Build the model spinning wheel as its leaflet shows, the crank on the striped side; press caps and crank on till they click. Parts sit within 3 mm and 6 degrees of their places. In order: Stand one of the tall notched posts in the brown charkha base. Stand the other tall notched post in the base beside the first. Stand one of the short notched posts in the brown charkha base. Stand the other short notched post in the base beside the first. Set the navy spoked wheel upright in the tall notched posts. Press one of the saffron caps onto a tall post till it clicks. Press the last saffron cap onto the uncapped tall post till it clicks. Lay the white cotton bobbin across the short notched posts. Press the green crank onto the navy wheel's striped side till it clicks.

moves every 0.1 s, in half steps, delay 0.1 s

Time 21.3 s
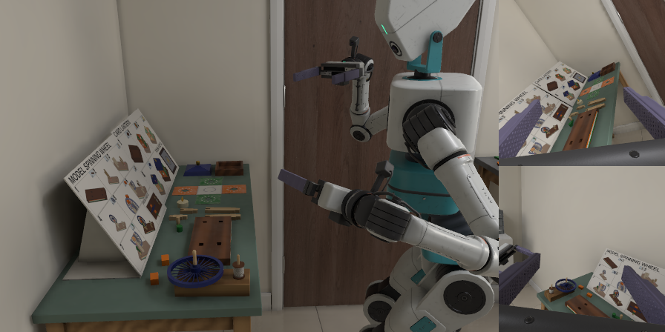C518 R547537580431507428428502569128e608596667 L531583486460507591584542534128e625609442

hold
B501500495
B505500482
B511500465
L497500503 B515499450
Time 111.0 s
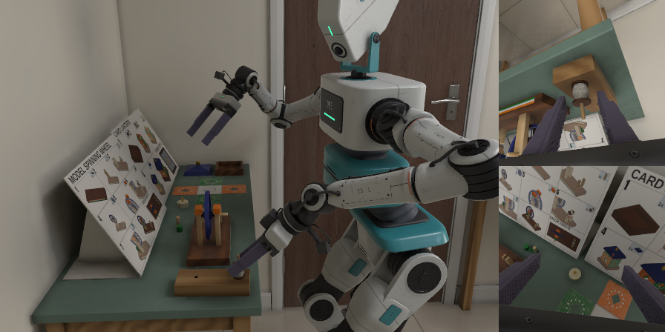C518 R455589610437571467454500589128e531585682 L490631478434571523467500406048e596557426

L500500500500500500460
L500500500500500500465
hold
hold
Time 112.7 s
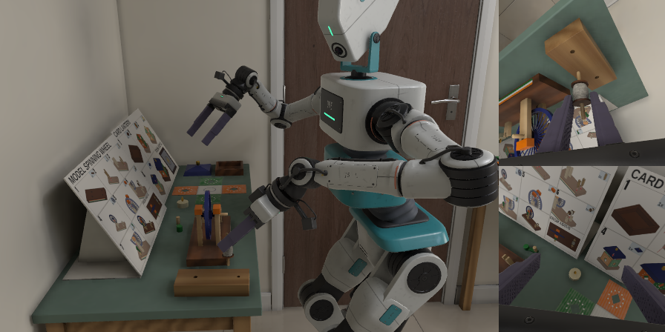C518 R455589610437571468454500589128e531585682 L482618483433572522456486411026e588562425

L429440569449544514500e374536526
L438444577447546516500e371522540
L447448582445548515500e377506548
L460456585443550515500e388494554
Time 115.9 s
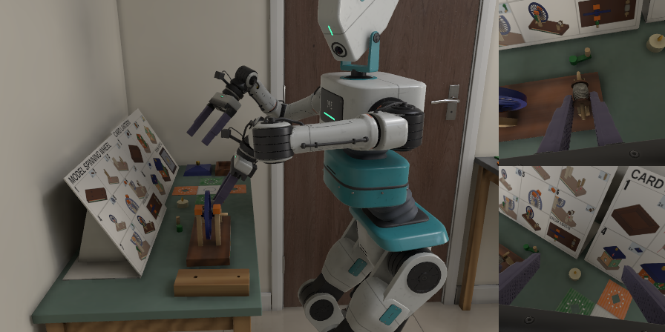C518 R455589610437571468454500589128e531586682 L472627557446584499497500600026e513559484

L500508502498500516500
L501508502500500516500
L502510500501500513500
L502512499500500508500
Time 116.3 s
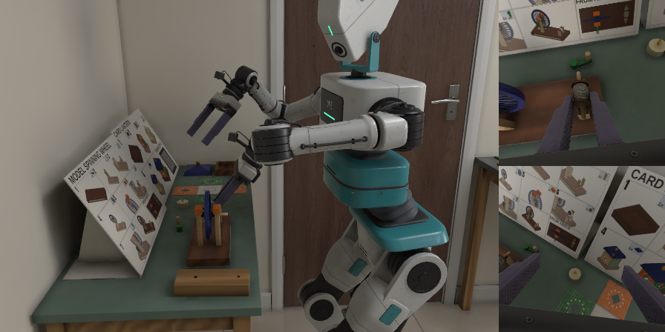C518 R455589610437571467454500589128e531586682 L472628557437577498497500600026e512561485

L502514500
L500514500
L500512500
L500510500
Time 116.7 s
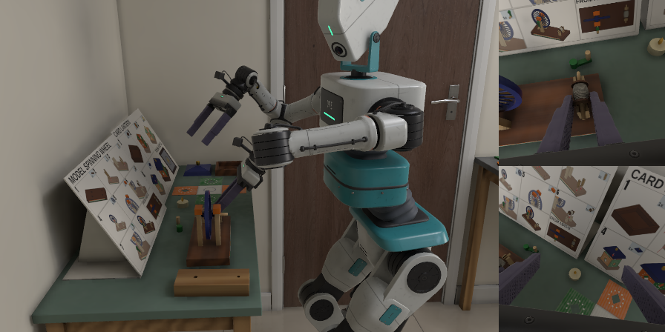C518 R455589610437571467454500589128e531586682 L472631557434575498497500600026e512563485

hold
hold
hold
L500500500500500500520
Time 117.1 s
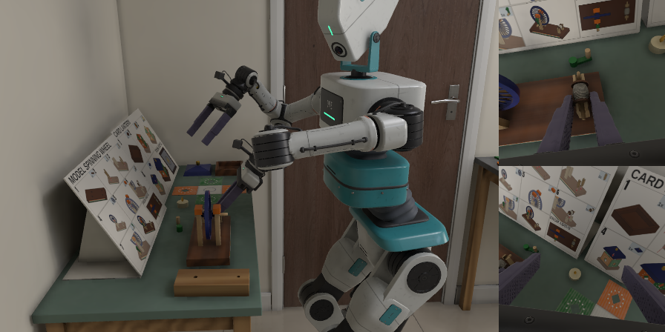C518 R455589610437571467454500589128e531586682 L472632557434575498497500600026e512563486

hold
hold
hold
hold
hold
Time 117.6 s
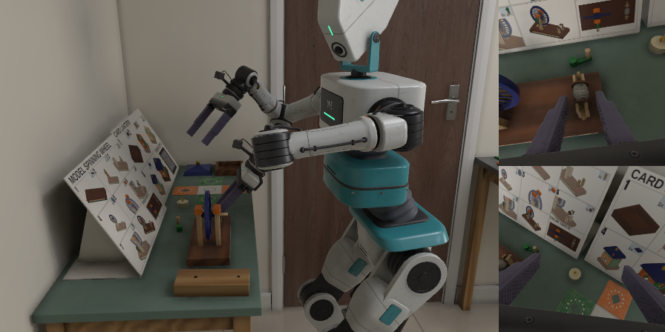C518 R455589610437571467454500589128e531586682 L472632557434575498497500600046e512563486

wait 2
L502492500
L506482500
L508468500500498500500
L504456499500496500488
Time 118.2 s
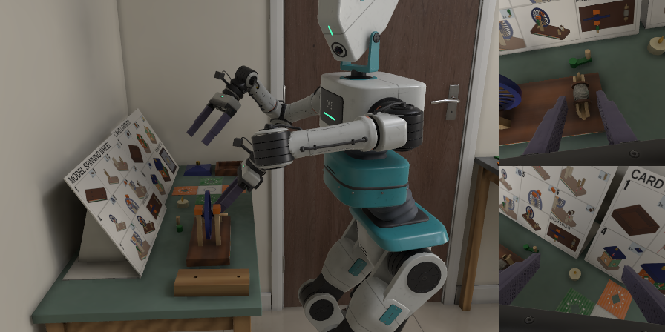C518 R455589610437571467454500589128e531586682 L473630557434575498497500600046e512562485

L494444492500494502500
L477436484499492504480
L454444478499488504500
L434466473499484504500
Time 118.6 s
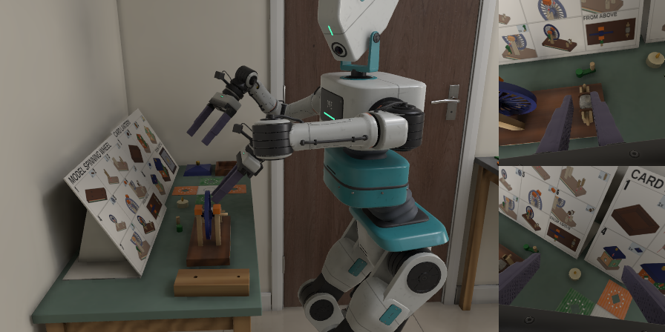C518 R455589610437571467454500589128e531586682 L471619555433574495493500600026e512556485

L427502480499482504500
L432536493499484506500
L447560505499488506500
L463568516501492504500
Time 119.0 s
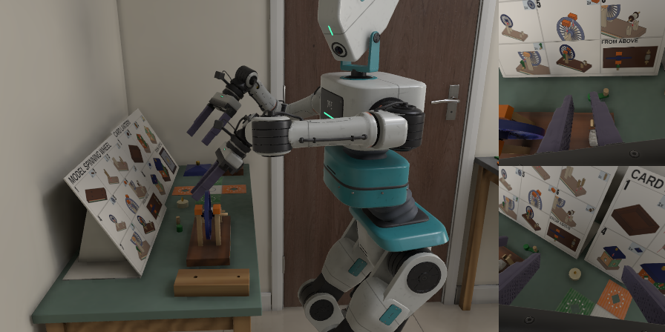C518 R455589610437571468454500589128e531586682 L457618551432572486481501598026e512557487

L481556518501494502500
L492540515e498518524
L498522508
hold
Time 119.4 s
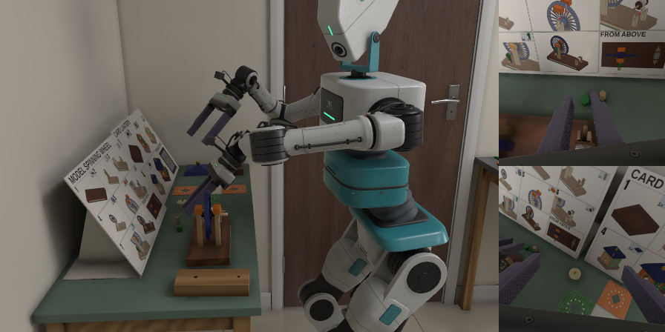C518 R455589610437571468454500589128e531586682 L451630554432571483475500597026e511563495

hold
hold
L494508500
L486516499
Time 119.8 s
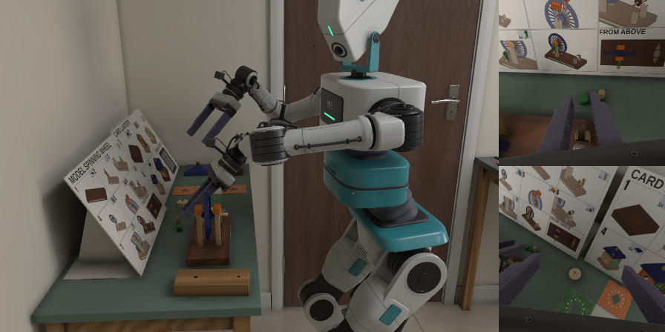C518 R455589610437571467454500589128e531586682 L451631555432571483476500597026e511564495

L481526495
L477532494500502502500
L476532496
L480528497
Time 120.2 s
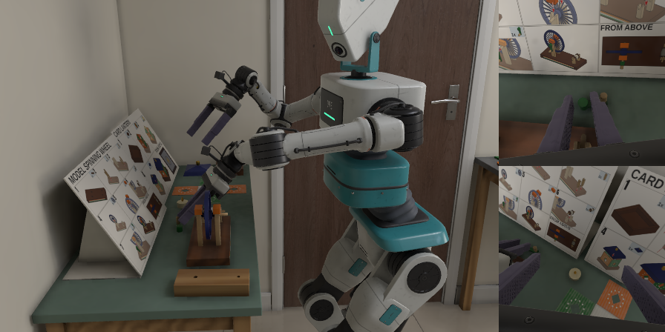C518 R455589610437571468454500589128e531586682 L446637554431570483476500597026e511567495

L488520497
L492512498
hold
hold
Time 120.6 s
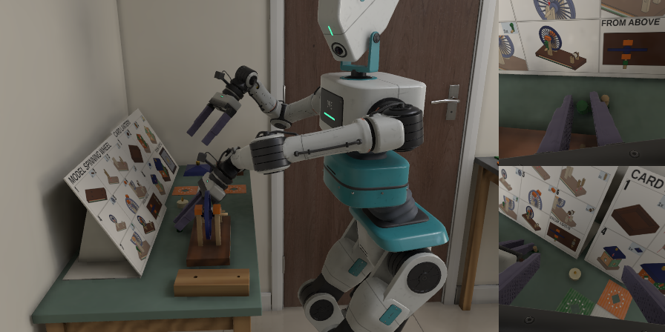C518 R455589610437571468454500589128e531586682 L444641553431570483476500597026e511569496

L500500500500500500474
hold
hold
hold
hold
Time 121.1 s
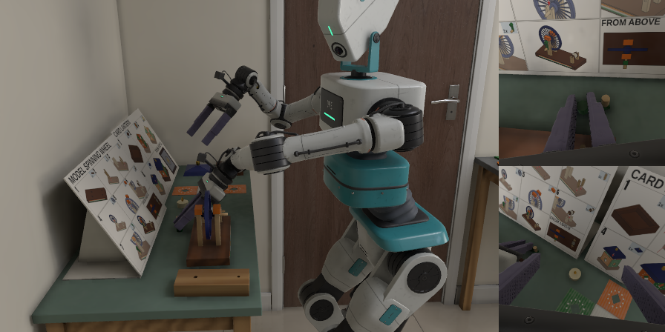C518 R455589610437571467454500589128e531586682 L444641553431570483476500597017e511569496

hold
L502490500
L504478501498502501500
L506460508493510504500
L513444516485518511500
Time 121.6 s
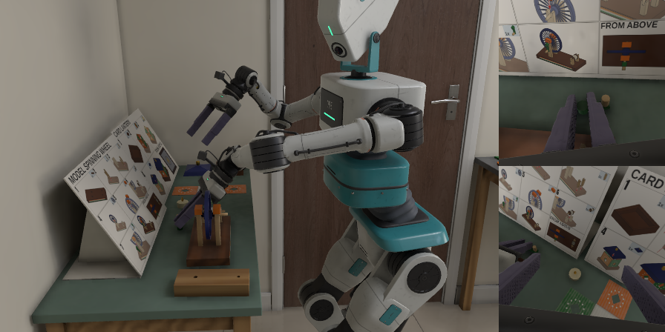C518 R455589610437571467454500589128e531586682 L444637554430569484478501598017e511567496

L518430525477528517500
L520424534469538523500
L519428540465544526500
R500500498 L518436542462548530500
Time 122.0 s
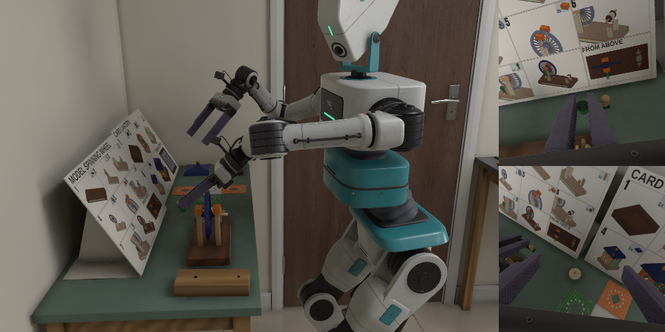C518 R455589610437571467454500589128e531586682 L448624559419558489497515599017e511559496

R499504485497502495500 L516448537459552531500e502444507
R499510469494502490490 L516460529459552531500
R497518444494502484500 L519474513459552531500
R495522422491502479463 L527484499459552531500
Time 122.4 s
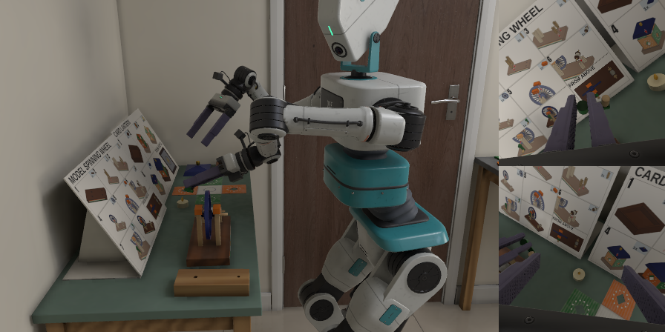C518 R455590607439572466455503589128e528587679 L452612567407537508526547585017e511548497

R494526400488504474500 L538492479460552529500e512486435
R493528387486504472460 L551498461460550529500e519514400
R493528381486504474463 L566504442464546528500e532520372
R493528381486504474460 L577506431469544525500e554526359
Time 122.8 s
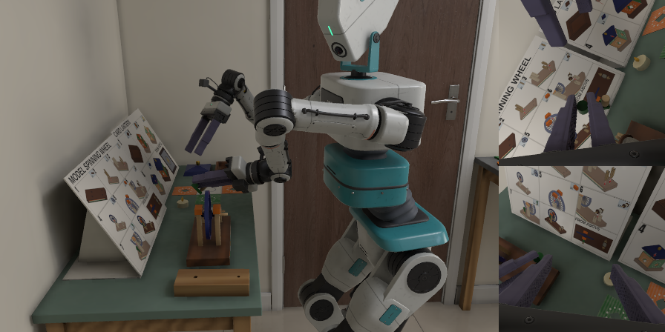C518 R453595586453579461459519589084e514590662 L460610562409522535539576551017e514544483

R493526381486504474472 L583508424472538522500e577528346
R493526381486504474464 L584508418475532518500e610536340
R493526387485504476500 L580506419479528517500e631532355
R492524393485504476484 L575506422482524514500e650530379
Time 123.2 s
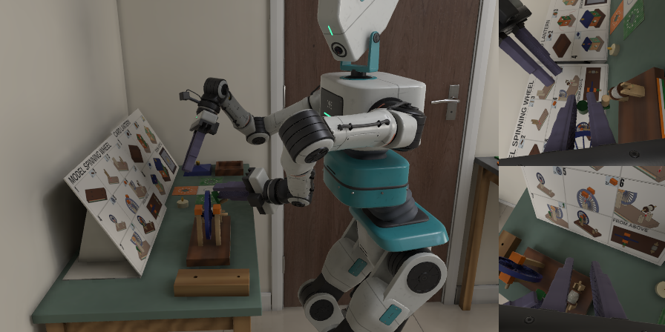C518 R452601560469583454468536587016e505591641 L478611546419518556535591521017e530550451

R494526393484506473500 L563508427484520513500e656528403
R497528388483506469500 L552512433487518511500
R503536398482506467500e499496452 L530516444490514508500e624526457
R509540414480506466500e508510436 L510518459493510502500e582524477
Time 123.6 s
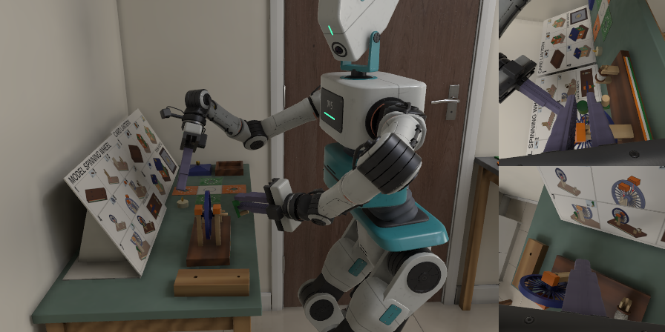C518 R451607535486583446480551584000e502589622 L493613530427517566527596505017e563556429

R513540439482506471500 L496514476e537512493
R518540459487504478500 L484510488e500504500
R515532481493504488500 L486508497500500502500e491506502
R512522495 L494502500
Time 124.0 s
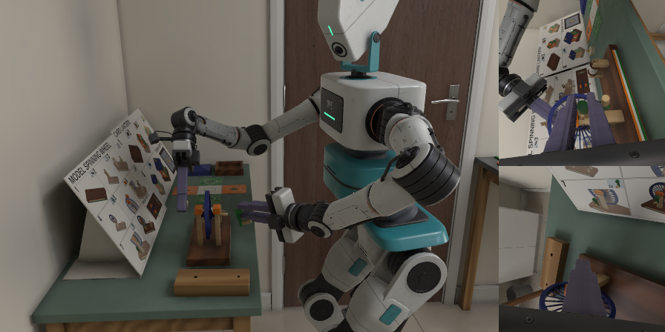C518 R454616521502577437496563577000e504592611 L493616524430519569527596501017e573559427

R507512498
R502506500
hold
hold
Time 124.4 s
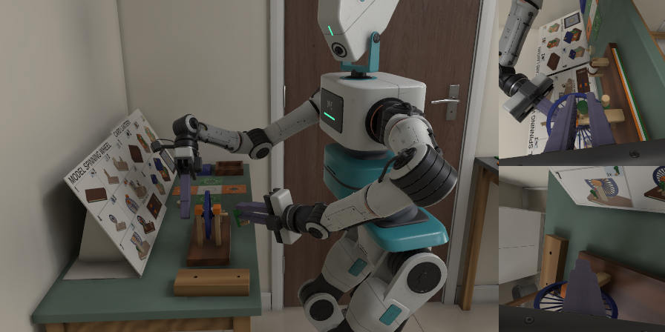C518 R456619520502577436498564577000e505594611 L492616524430518569526597501017e572559427

R504498501 L496500499
R506498501 L492500498
R510500500 L488500499e500506500
R514500501 L486500499e500508500
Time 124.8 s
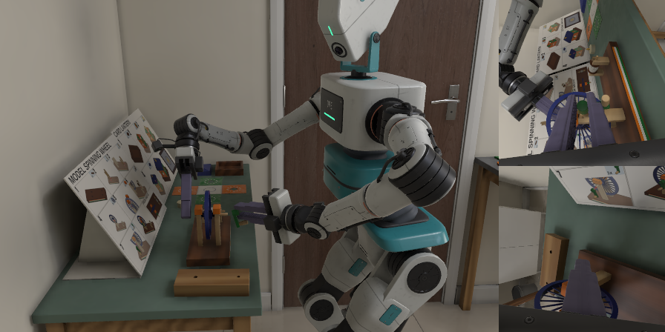C518 R457619520502577436498564577000e505595612 L491616524430518569526597501017e572559427

R512500501 L486502499e498508501
R508500500 L488500499
L490500500
L492500500e500506500
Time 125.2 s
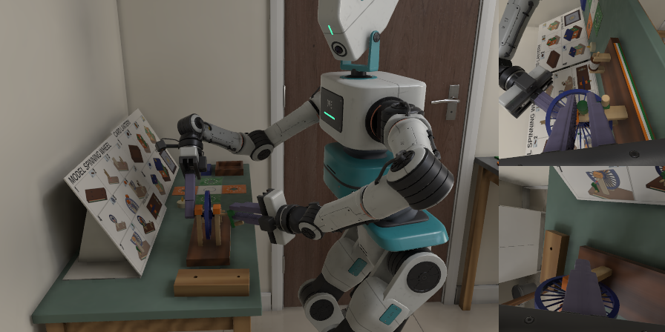C518 R459619520502577436498564577000e506596613 L488616524430518569526597501017e571561427

L494502500e500508500
R502500500498498500500 L495504497e502508500
L496504499499500506500e497512503
L500506500499500514500e496514501
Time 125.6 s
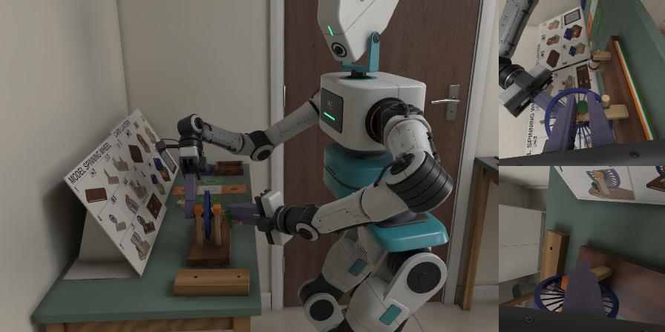C518 R459619520502576435497565576000e506596613 L487617524430518569525597500017e571562427

L500506500499500520500
L498506500499500520500e493524504
L498504500499500520500
L498504500500498518500
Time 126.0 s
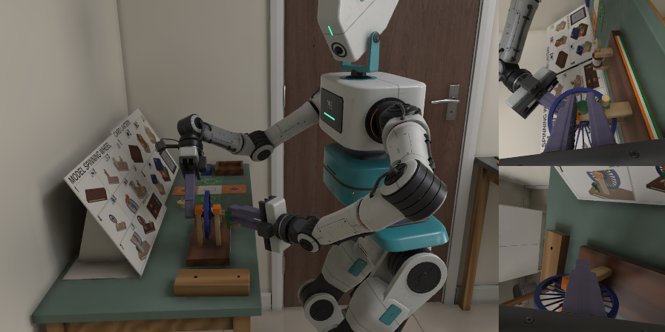C518 R459619520502576435497565576000e506597613 L486617524428507569510600500017e569566428

L496502501499498514500
L496502499498500508500
hold
L498500500500500500500
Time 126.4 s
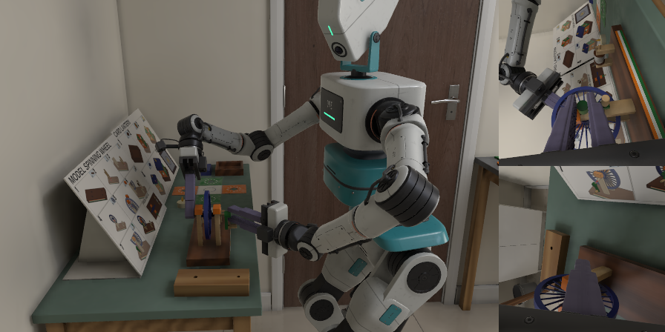C518 R459619520502576435497565576000e506596613 L486618524427501569500600499017e567570429

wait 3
L498500500
R502500500 L496500501
R504500499 L492500500
R506500500 L489500501
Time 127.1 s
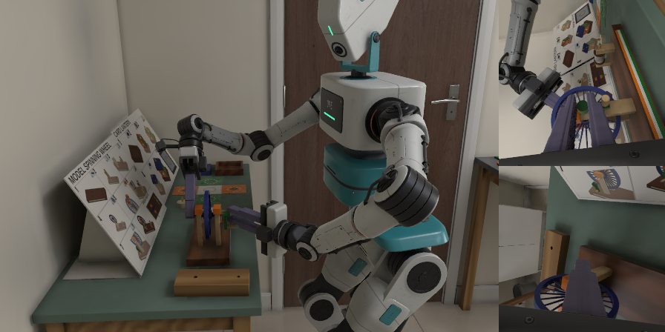C518 R459619520503576435497565576000e506597613 L485618524427501569500600500017e567570429

R510500500 L487500501
R516502500 L484500500
R523502498500498498500 L480500499
R526504496 L475502500
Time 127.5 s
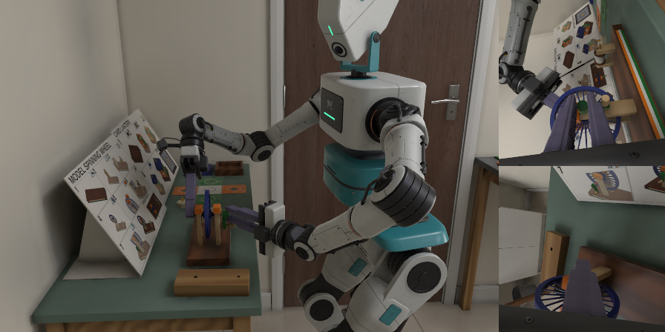C518 R459619521500576435497565576000e507597614 L485618525428500570500600500017e566570430

R528504495 L474502498
R530506495 L472500495
R532506494
L471500493
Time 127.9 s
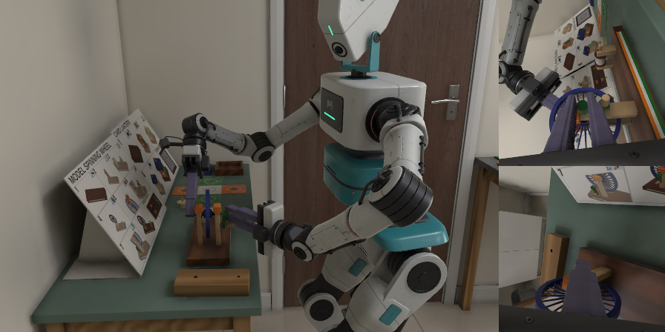C518 R459618521498576435497565576000e507598615 L484618526429500571500600500017e565570430

hold
hold
R528508495 L476500490
R524508494 L480500489
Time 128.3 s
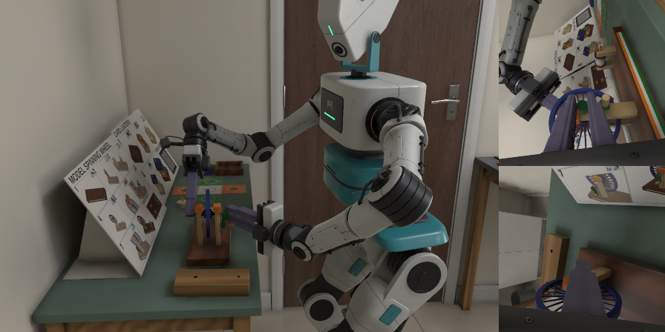C518 R459618521497576435497565576000e507598615 L484618526429500571500600500017e564570430

R516508494 L484500488
R509506496 L491500487
R502506499 L498500491
R496504499 L503500495
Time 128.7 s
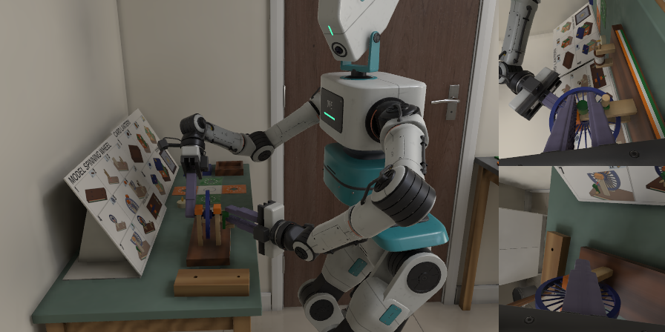C518 R459619520500576435497565576000e507597614 L484618524428501570501600500017e566570430

R490502500 L507500498
R487500501 L511500499
R489500501 L508500500
R492498500 L506500500
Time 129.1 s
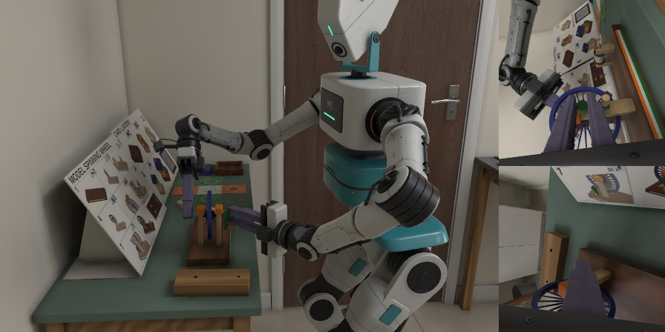C518 R457619520502576435497565576000e506595612 L486618524427501569500600499017e567570429

hold
R498500500
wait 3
L498500501
L494500500
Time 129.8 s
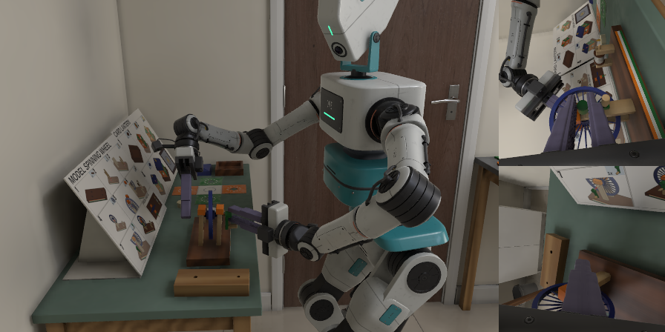C518 R456619520502576435497565576000e505595612 L486618524427501569500600500017e568570429

L490500500
L490500500
hold
hold
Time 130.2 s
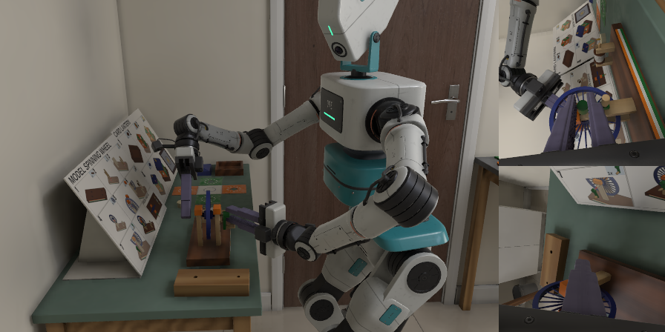C518 R457619520502576435497565576000e505595612 L484618524427501569500600499017e566570429

hold
L498500500500500500513
hold
L500500500
hold
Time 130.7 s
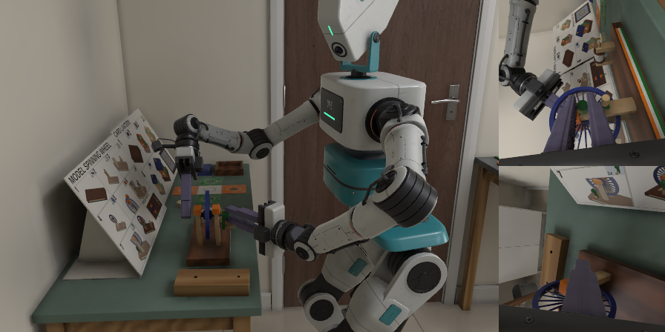C518 R457619520502576435497565576000e505595612 L484618524427501569500600499020e566570429

hold
hold
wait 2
R497496503 L505500497
R494490509500500500525 L510500494500500500504
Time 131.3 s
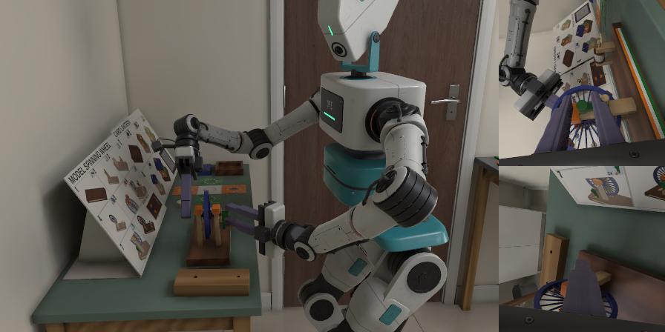C518 R456619520502576435497565576000e505595612 L484618524427501569500600499030e566570429

R492478517 L516500492
R490466522500500500540 L521498489500500500530
R489452526500500500540 L530490481
R490442531500500500540 L537482474
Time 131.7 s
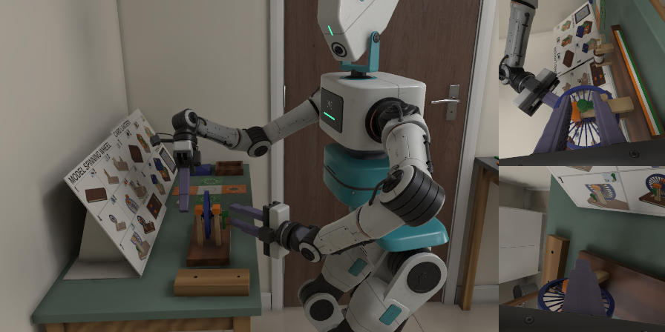C518 R455614523502576435497565576000e504592614 L488617522427501569500600499042e570569428

R492440531500500500539 L540480471
R498444526e488478505 L536474472
R500458518 L527476476
R500472510 L518482484
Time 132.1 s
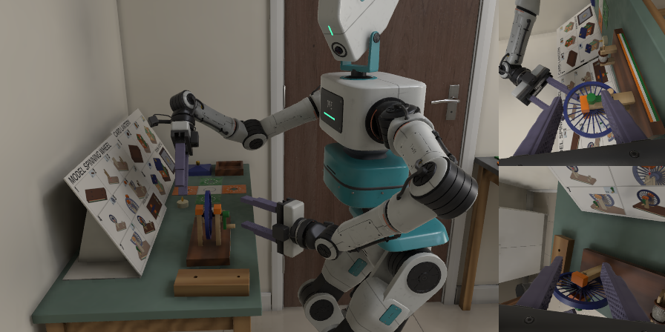C518 R453602530502576435497565576060e501587616 L496613516427501568501600499060e583564426

R499486506 L508490492
hold
hold
hold
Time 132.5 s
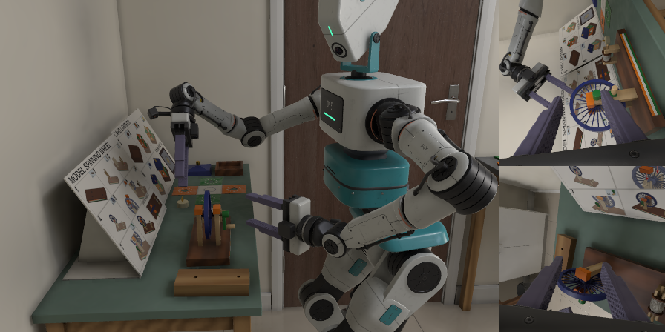C518 R453598531502576436497565576060e500585617 L498610514427501569501600499060e588563425

hold
hold
hold
hold
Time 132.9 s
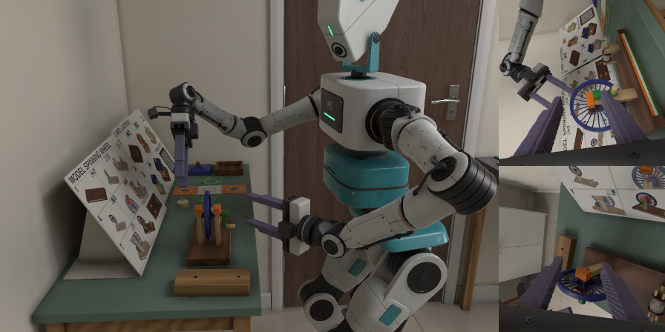C518 R453598531502576435497565576060e500585617 L498610514427501569500600499060e588563425

hold
hold
hold
hold
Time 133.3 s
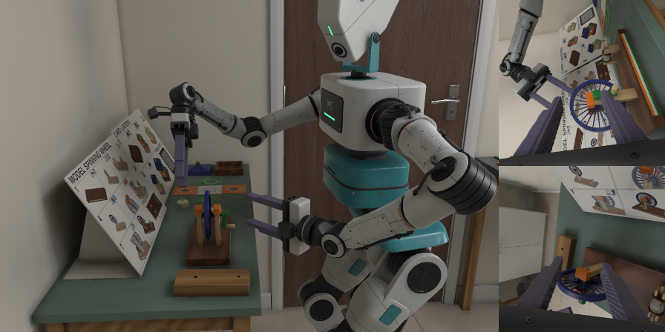C518 R453598531502576435497565576060e500585617 L498610514427501569500600499060e588563425

hold
hold
hold
